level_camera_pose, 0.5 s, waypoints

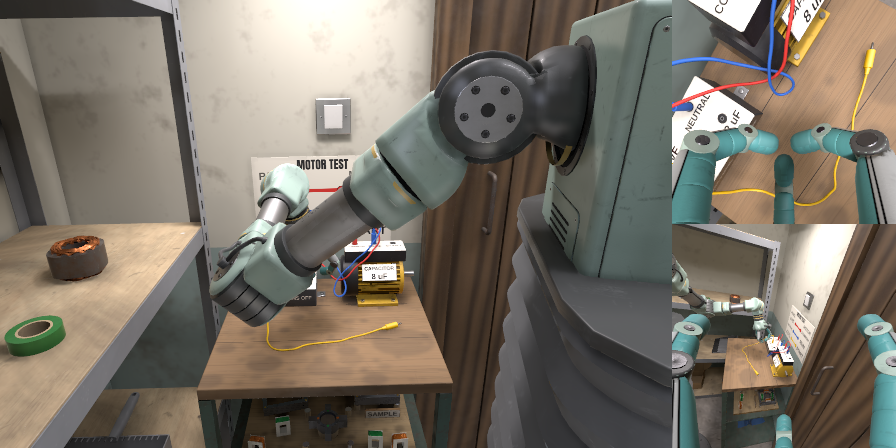R 609 39 736, -96 9 28, 29 29 91, 142, tips 0 -82 147, 71 41 147, -71 41 147. L -47 436 860, 23 93 29, 88 -7 -47, 14, tips 0 15 133, 13 -7 133, -13 -8 133. Base. Camera 558, -1 35 94, 100 2 0
R652510434404509528529529591142t500500500i500500500m500500500 L488609465523593529588493453014t500500500i500500500m500500500 B500500500

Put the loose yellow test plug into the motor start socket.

L509616453539591513591460510014
